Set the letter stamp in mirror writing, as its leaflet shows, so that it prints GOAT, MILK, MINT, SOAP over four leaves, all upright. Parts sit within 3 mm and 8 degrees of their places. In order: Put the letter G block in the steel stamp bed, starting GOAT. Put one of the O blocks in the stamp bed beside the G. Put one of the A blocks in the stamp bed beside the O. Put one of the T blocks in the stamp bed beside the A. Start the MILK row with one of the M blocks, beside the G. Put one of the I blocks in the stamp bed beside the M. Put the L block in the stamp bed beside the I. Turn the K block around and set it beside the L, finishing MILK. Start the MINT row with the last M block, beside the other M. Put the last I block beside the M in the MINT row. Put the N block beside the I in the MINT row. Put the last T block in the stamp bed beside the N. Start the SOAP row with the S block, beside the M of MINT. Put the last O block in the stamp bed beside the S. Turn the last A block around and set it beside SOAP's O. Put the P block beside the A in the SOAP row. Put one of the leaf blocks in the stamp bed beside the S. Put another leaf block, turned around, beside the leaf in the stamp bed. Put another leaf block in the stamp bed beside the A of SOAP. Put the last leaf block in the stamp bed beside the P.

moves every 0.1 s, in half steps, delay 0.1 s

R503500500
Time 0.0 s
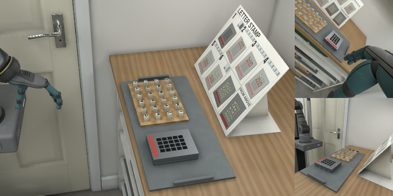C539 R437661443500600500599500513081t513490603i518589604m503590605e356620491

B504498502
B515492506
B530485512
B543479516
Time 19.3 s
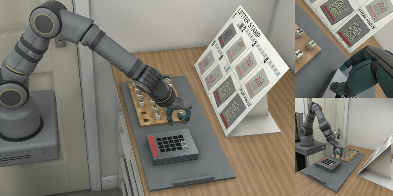C539 R531710488500600500598500521018t513518604i513561606m505536562e437627496

R470516621
R473518607
R480516581
R485514557
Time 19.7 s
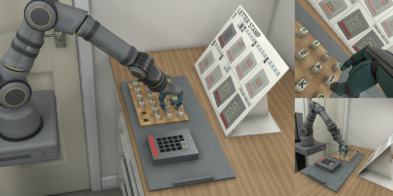C539 R526712507500600500598500521018t513518604i513561606m505536562e433626502

R493508534
hold
hold
R500500500
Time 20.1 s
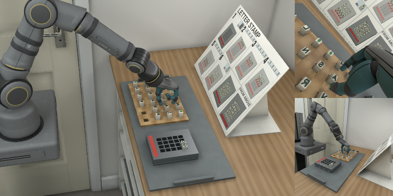C539 R524713513500600500598500521018t513518604i513561606m505536562e432626503

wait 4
R501510499t500505500i500494500
R501518499
R501522499t500505500i500494500e511506506
R501518499t500505500i500493500
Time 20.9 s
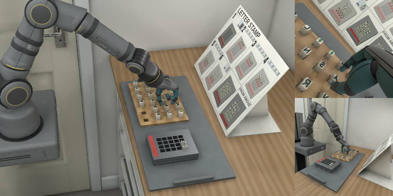C539 R524714513500600500598500521013t513521605i513557606m505536562e433626503

Ri500494500
R501506499t500504500i501493500
Rt500504500i501493500
Rt500505500i501493500
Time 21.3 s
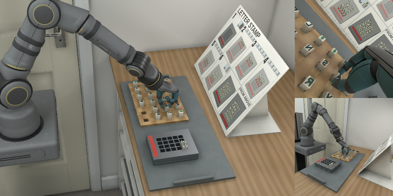C539 R524717513500600500598500521005t513526605i513550606m505536562e434627504

Rt500503499i501495498
R499498499t500507498i501491496m500500498
R499488499t501511496i502488494m500500497
R500472497i502489495
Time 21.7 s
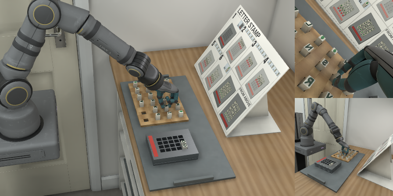C539 R524717513500600500598500521004t513526605i513548606m505536561e434627504

R503454492t501513496i502488496m500500497
R505442482m500500497
R510446461
R515458437
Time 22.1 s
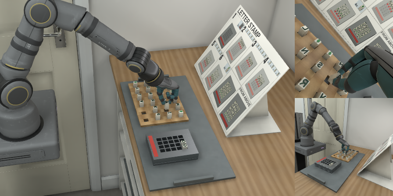C539 R525710511500600500598500521003t513527604i513548606m505536558e431625503

R523468405500502500500t501511497m500500497
R529476381
R533484365500504500500
R534492360m500501498
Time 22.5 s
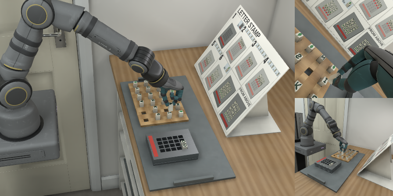C539 R528705497500600500598500520003t513526604i513547606m505537555e434625498

R532500370
R528504384500502500500
R522508412
R515508437499502499500e527518485
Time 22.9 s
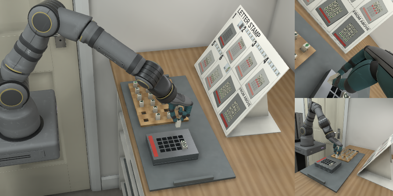C539 R533705478499600500598500519004t513526605i513547606m505538553e441629492

R510516464
R503522483
R502520493
hold
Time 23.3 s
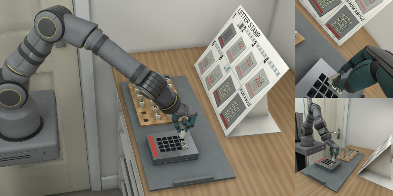C539 R535707471500600500598500519004t513526605i513547606m505538553e443631491

hold
hold
hold
hold
hold
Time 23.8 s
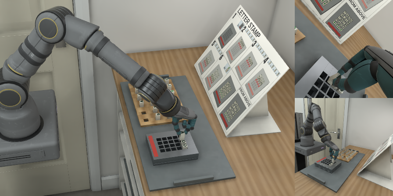C539 R535709471500600500598500519004t513526605i513547606m505538553e443631491

R503502500
R504506502
R504510502
R501516501t502512496i502489496m500500499
R500524500
R500530500
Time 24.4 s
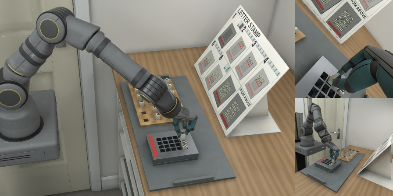C539 R535710471500600500598500518004t513526604i513547606m505538553e444632491

R500526500
hold
hold
hold
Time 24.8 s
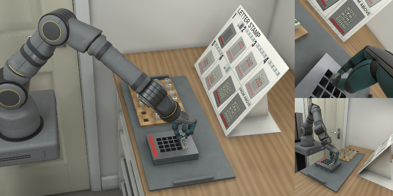C539 R535714471500600500598500519004t513527604i514547606m505538553e445632491

hold
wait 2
R500502500t501506498i501494498
Rt501500500i500499500
R500504500t500499500i500501500
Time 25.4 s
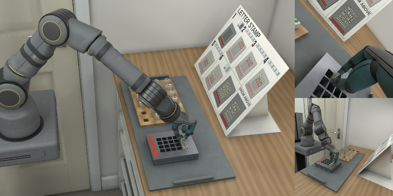C539 R535714472500600500598500519005t513526604i514548606m505538553e445632491

Rt500499500i500502500
Rt500498500i500502500
R500498500t500497500i500503500
R500486500t499492500i499510499m500499504
